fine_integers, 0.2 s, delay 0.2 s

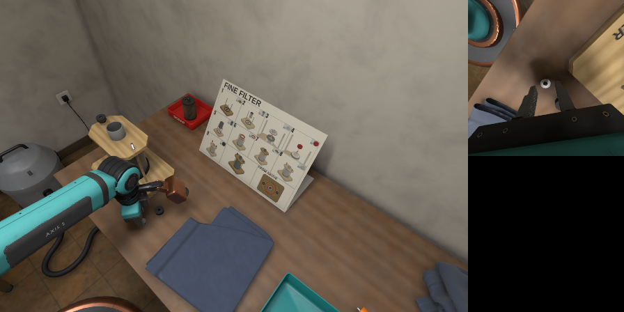R 485 30 858, 0 0 -100, 71 70 0, 36. Base. Camera 281 -432 1654, 56 33 -76, 52 -85 1
48474,2989,85836,12079,28990,15,3555,0,0,0

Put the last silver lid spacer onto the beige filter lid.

48411,2992,83977,12082,28990,18,3555,3,-11,-1
